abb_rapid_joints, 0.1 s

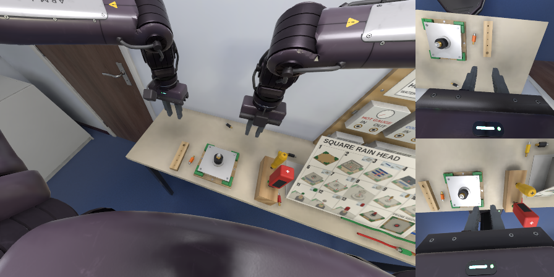R joints 133 26 -117 111 -70 33 0, 435 -85 280, 0 -1 -100, -14 -99 1, 22. L joints 133 37 -124 105 -76 30 141, 475 195 279, 0 0 -100, 20 98 0, 30. Torso joints 790. Base. Camera 129 18 641, 58 9 -81, 16 -99 0
T_ROB_R: MoveAbsJ [132.9,25.6,-117.0,110.8,-70.3,32.8,0.1], vmax, fine, tool0;
T_ROB_R: g_MoveTo 21.9;
T_ROB_L: MoveAbsJ [133.1,37.1,-123.5,105.4,-76.3,30.4,140.6], vmax, fine, tool0;
T_ROB_L: g_MoveTo 30.4;
Set_torso [789.7];
Set_base [0.0,0.0,0.0];

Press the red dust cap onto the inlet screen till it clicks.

T_ROB_R: MoveAbsJ [133.0,26.3,-117.1,111.1,-70.2,32.9,-0.2], vmax, fine, tool0;
T_ROB_L: MoveAbsJ [133.1,36.8,-123.4,105.4,-76.4,30.5,140.9], vmax, fine, tool0;
Set_base [-2.9,-21.8,-0.2];
